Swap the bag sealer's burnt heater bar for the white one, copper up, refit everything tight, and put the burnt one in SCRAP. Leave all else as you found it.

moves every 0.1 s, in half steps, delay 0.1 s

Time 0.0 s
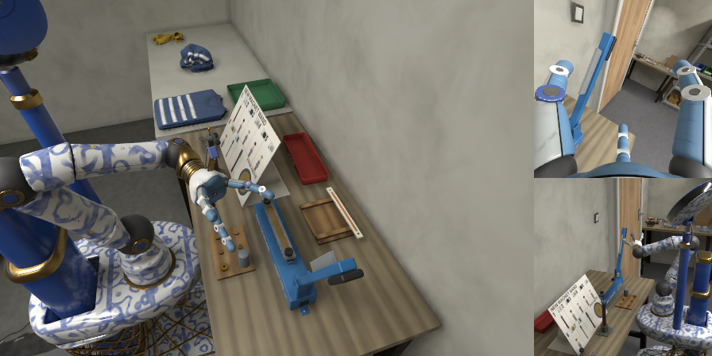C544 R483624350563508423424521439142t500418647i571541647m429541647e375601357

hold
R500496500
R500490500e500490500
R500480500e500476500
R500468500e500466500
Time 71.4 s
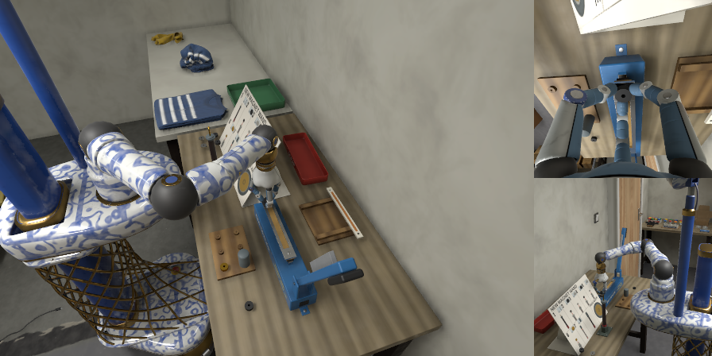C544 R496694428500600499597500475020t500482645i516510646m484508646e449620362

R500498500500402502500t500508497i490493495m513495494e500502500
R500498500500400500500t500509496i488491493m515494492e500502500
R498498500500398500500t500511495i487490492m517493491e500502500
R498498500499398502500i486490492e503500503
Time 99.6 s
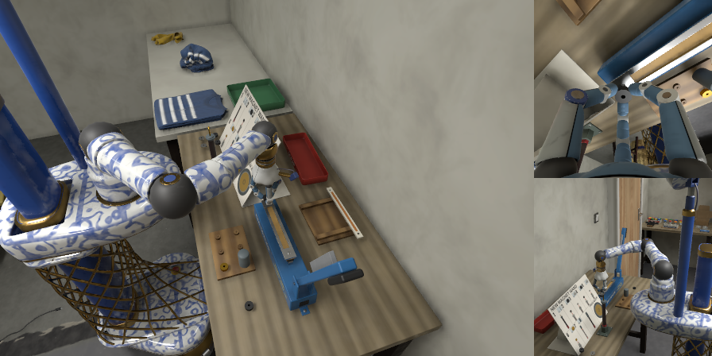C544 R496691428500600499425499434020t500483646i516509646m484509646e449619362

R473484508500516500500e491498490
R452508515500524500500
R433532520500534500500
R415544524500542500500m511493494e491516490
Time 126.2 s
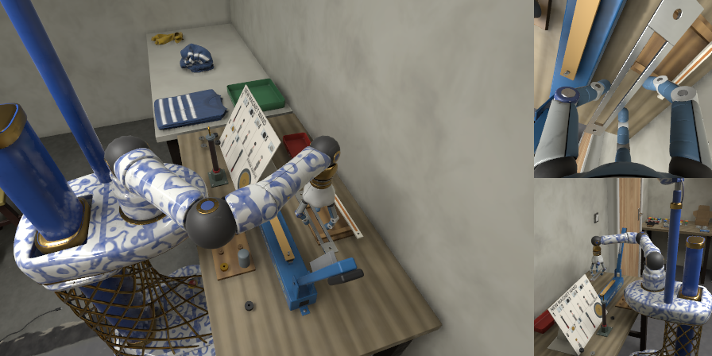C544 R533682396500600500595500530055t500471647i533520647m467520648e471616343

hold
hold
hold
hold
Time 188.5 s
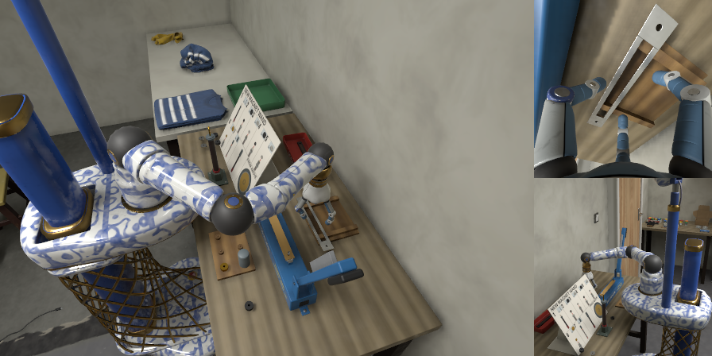C544 R535706422500600500595500530080t500464647i547527647m453527647e478637364

R500520500
R500524500498502500500
R500524500
R500522500
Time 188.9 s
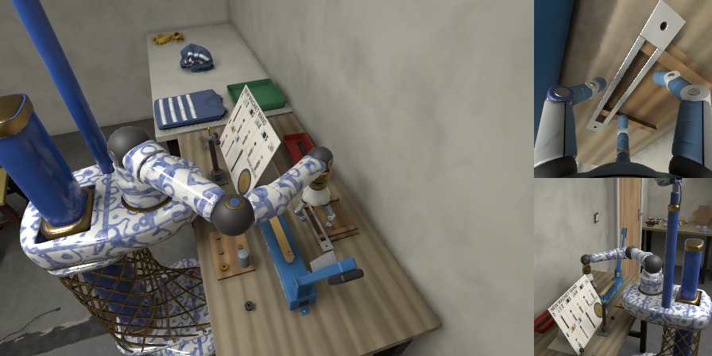C544 R535710422500600499596500529080t500464647i547527647m453527647e478638365

R500518500e499516502
hold
hold
hold
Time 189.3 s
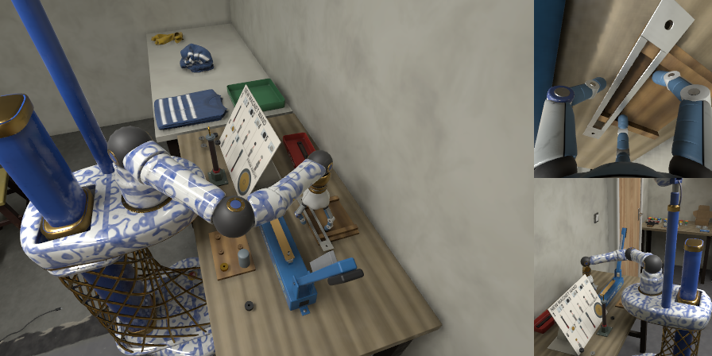C544 R535713422500600499596500529080t500464647i547527647m453527647e478640365

Rt500506500i493496500m507496500
hold
Rt500506500
Ri494497500m506497500
Ri495497500m505497500
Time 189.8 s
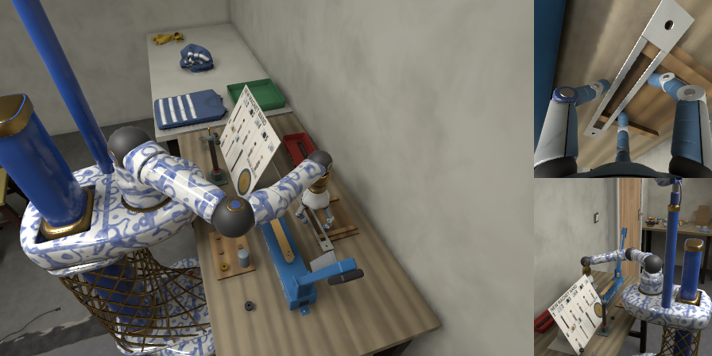C544 R535713422500600499596500529067t500470647i541523647m459524647e478640365

Ri495497500m505497500
Ri495497500m505497500
Rt500501500i495497500m505497500
Rt500502500i495497500m505497500
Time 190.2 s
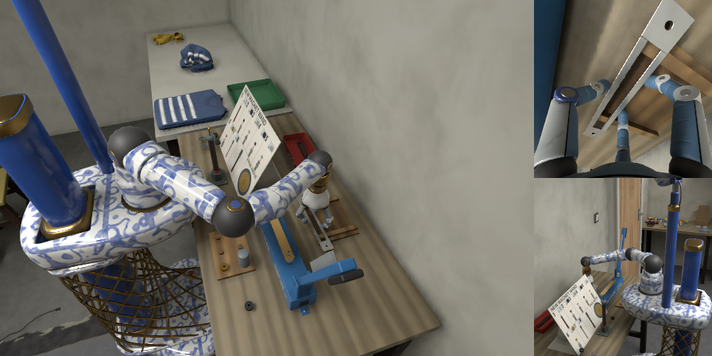C544 R535713422500600499596500529059t500471647i536521647m464521647e478640365

Rt500503500i496497500m504496500
Rt500504499i496496500m504496500
Rt500505499
R500498500t500506498i498497500m502497500
R500486500t500506497i499497500m501497500
R500470498
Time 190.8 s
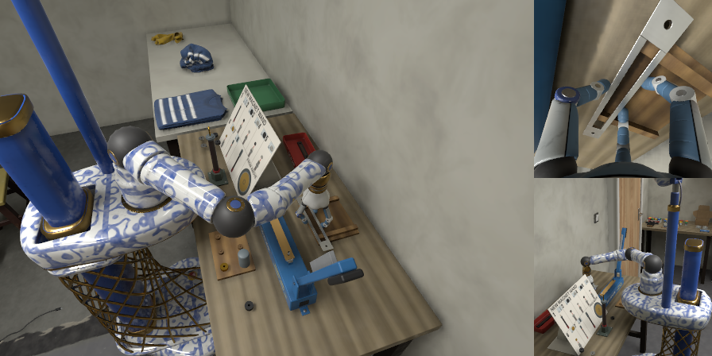C544 R535713422500600499596500529053t500471647i532519647m468519647e478640365

R501454487
R507442476e494470485
R509436461e489472480
R512436446500500502500e486468477
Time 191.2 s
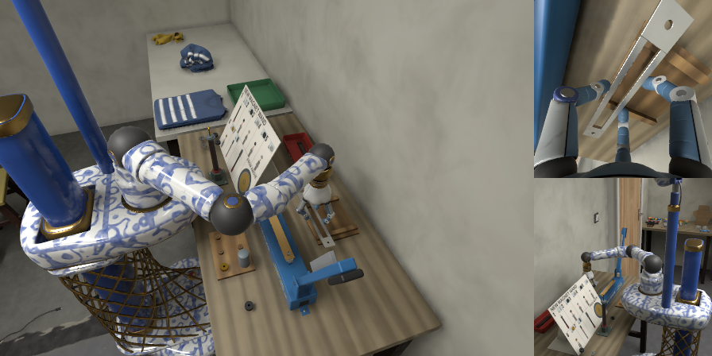C544 R536704419500600500596500529054t500471646i532520648m467520648e477635363

R511440444e487468478
R511446450e485472479
R509454459e488474484
R506464466e494482491
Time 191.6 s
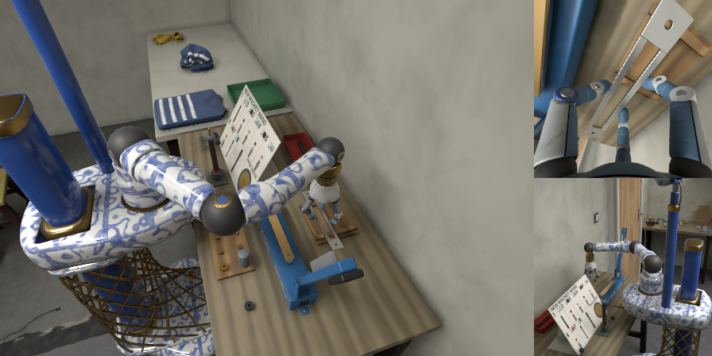C544 R539691408500600500596500529054t500471646i532520648m467520648e474628358

R504480481
hold
hold
hold
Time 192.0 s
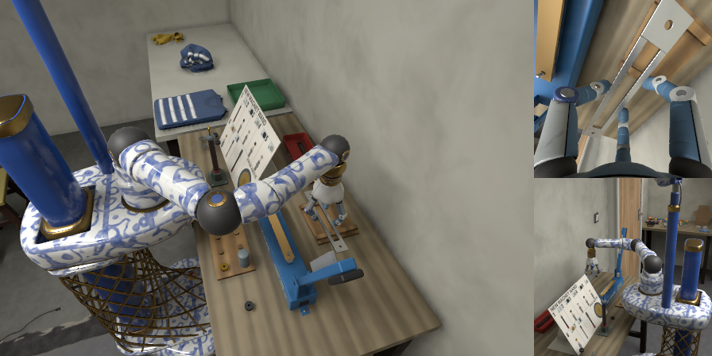C544 R539686403500600500596500529054t500471646i532520648m467520648e473626357

R500498500 B497502500
B489508500
B480515500
B472521500
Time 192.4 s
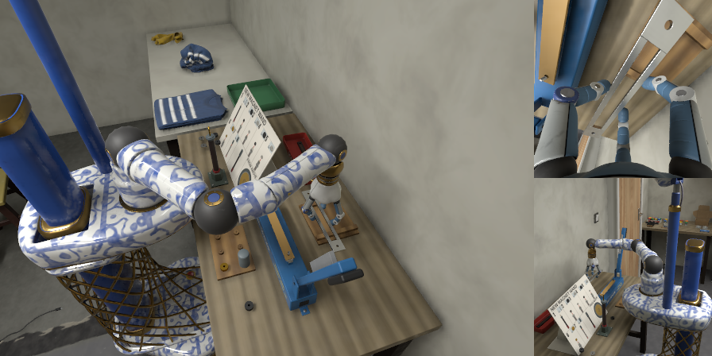C544 R536686404499600500596501529054t500471646i532520648m467520648e471626357

B468523500
B469522500
B476518500
B485511500
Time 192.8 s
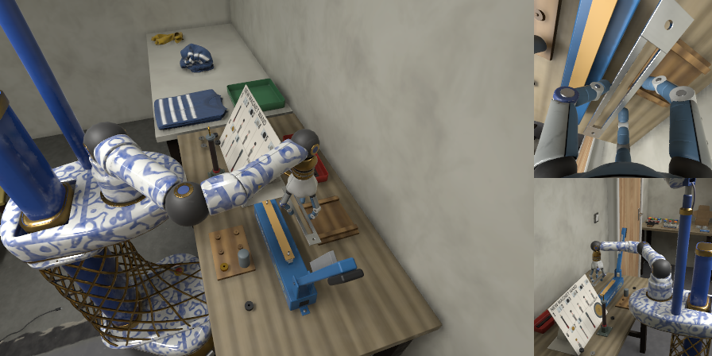C544 R520686410500600500596500529054t500471646i532520648m467520648e455626363

hold
hold
hold
hold
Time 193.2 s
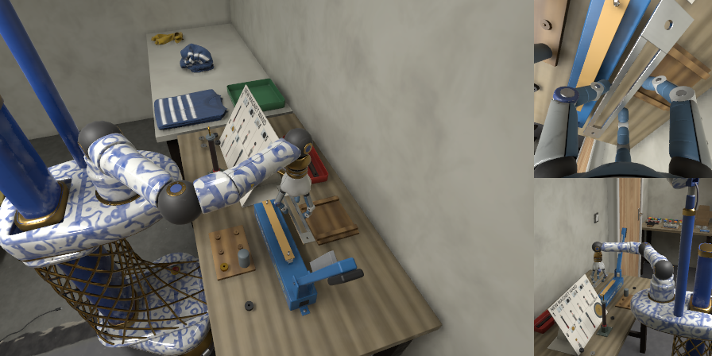C544 R518686410500600500596500529054t500471646i532520648m467520648e451626364

hold
R500500500
hold
hold
R489500496
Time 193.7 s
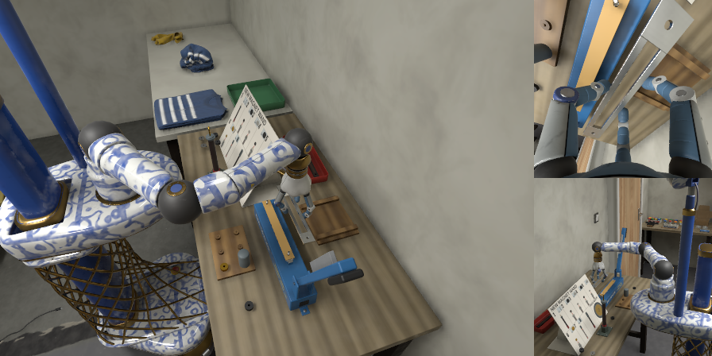C544 R517686411500600500596500529054t500471646i532520648m467520648e451626364

R478500493
R471498488
R467498489
R471500490e479504480
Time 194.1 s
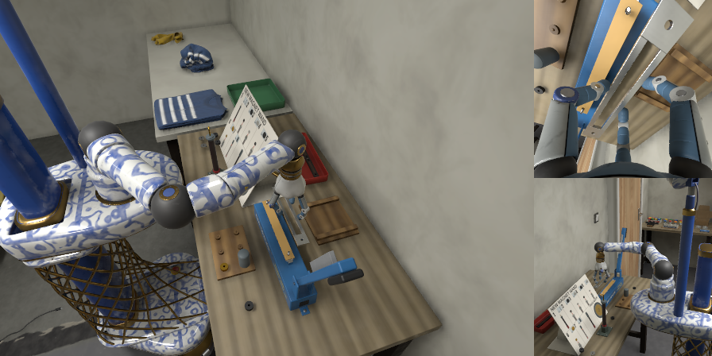C544 R512686409500600500596500529054t500471646i532520648m467520648e448625361

R477500491e484510485
Re492502492
R496498499
hold
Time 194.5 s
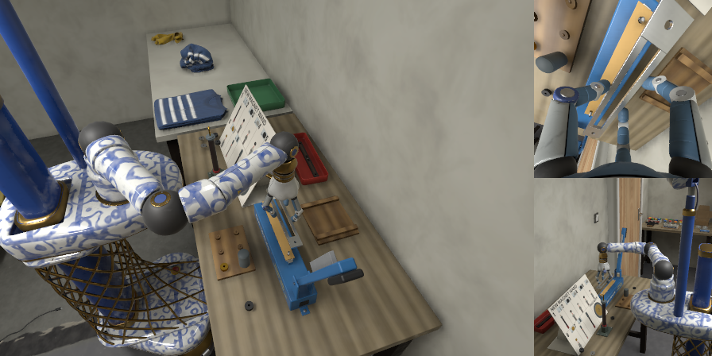C544 R508686407500600500596500529054t500471646i532520648m467520648e444626358

hold
R493508497499498496500
R484514494499498494500
R481516490496498493500
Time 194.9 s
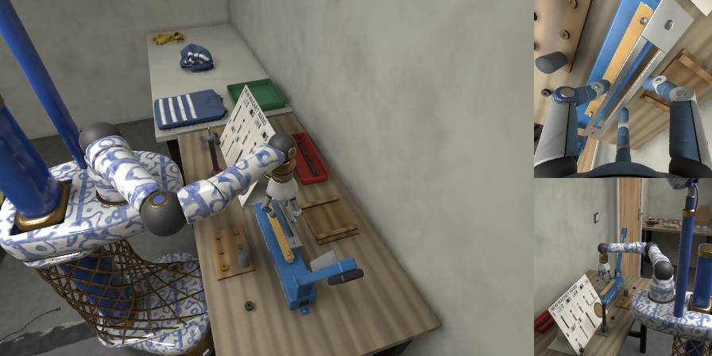C544 R508687407501600500595499530054t500471646i532520648m467520648e444626357

R482518492496498493500
R487518497497500495500
R494514499497500497500e495514497
R498510500498500499500e498510499
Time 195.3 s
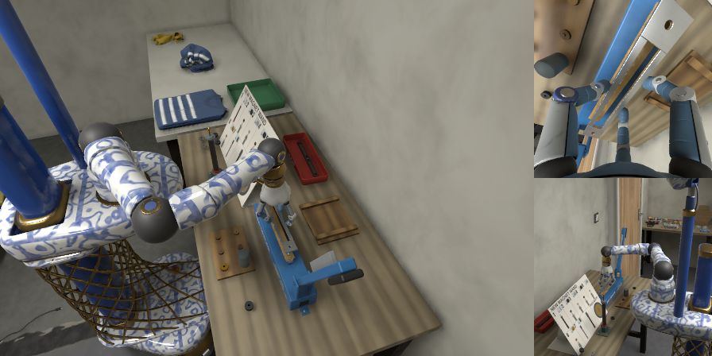C544 R504691406507600497595495531054t500471646i532520648m467520648e440627354

R500506498
R498506500498500500500
R500504500
R500506500
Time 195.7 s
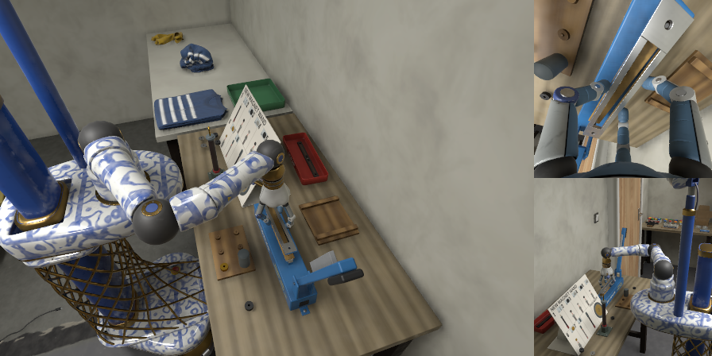C544 R504693406507600495595495531054t500471646i532520648m467520648e440629354

R500506500
hold
hold
hold
R500502500502500500500
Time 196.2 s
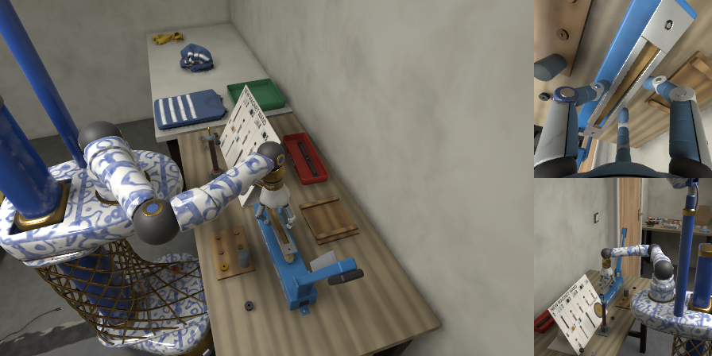C544 R504694406507600495595495531054t500471646i532520648m467520648e440629354

R498502500504502499500
R498502499
R500502498502500500500
R500502500
